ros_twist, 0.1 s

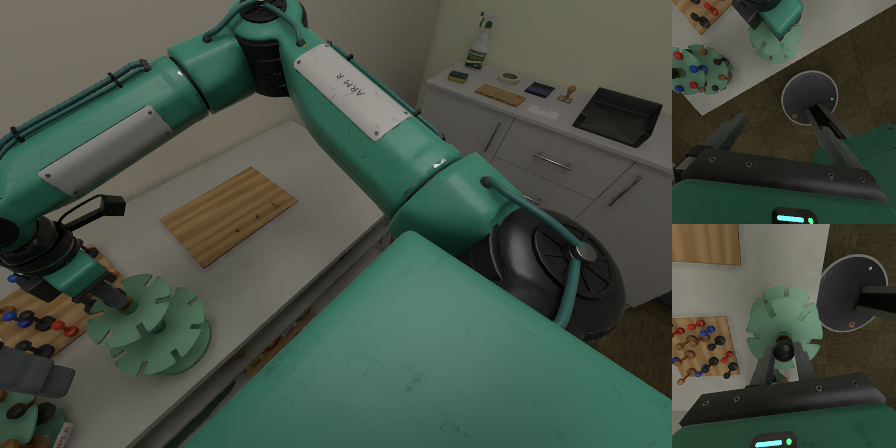R 506 66 258, 0 0 -100, -97 -26 0, 28. L 336 124 430, 0 0 -100, -61 -79 0, 110. Base. Camera 109 -53 682, 44 -45 -78, -71 -70 0

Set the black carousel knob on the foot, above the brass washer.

right_twist: {linear: {x: 0.000, y: 0.000, z: 0.000}, angular: {x: 0.00, y: 0.00, z: 0.00}}
right_gripper: {position: 0.023}
left_twist: {linear: {x: 0.000, y: 0.000, z: 0.000}, angular: {x: 0.00, y: 0.00, z: 0.00}}
left_gripper: {position: 0.110}
cmd_vel: {linear: {x: 0.000, y: 0.000}, angular: {z: 0.00}}
